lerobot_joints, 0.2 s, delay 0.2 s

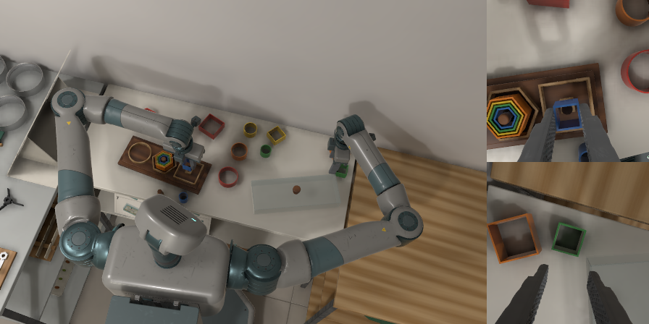R joints 78 68 -77 102 -94 92 -57, 561 -464 74, -1 1 -100, -100 -2 1, 52. L joints 92 25 -92 125 85 -88 87, 471 48 96, 9 -2 -100, -23 -97 0, 31. Torso joints 642. Base. Camera -227 -184 1633, 43 2 -90, 14 -99 4
{"right_j1.pos": 77.6, "right_j2.pos": 67.5, "right_j3.pos": -76.9, "right_j4.pos": 101.9, "right_j5.pos": -94.0, "right_j6.pos": 92.4, "right_j7.pos": -57.2, "right_grip.pos": 41, "left_j1.pos": 91.7, "left_j2.pos": 25.0, "left_j3.pos": -92.3, "left_j4.pos": 125.3, "left_j5.pos": 84.9, "left_j6.pos": -87.7, "left_j7.pos": 87.1, "left_grip.pos": 24, "t1.pos": 642.3, "forward.pos": 0.0, "left.pos": 0.0, "turn_left.pos": 0.0}

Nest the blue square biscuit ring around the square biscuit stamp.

{"right_j1.pos": 75.6, "right_j2.pos": 69.4, "right_j3.pos": -76.8, "right_j4.pos": 97.0, "right_j5.pos": -95.3, "right_j6.pos": 90.1, "right_j7.pos": -56.4, "right_grip.pos": 41, "left_j1.pos": 91.8, "left_j2.pos": 25.1, "left_j3.pos": -92.3, "left_j4.pos": 125.3, "left_j5.pos": 85.0, "left_j6.pos": -87.7, "left_j7.pos": 87.0, "left_grip.pos": 21, "t1.pos": 642.3, "forward.pos": 0.0, "left.pos": 0.0, "turn_left.pos": 0.0}
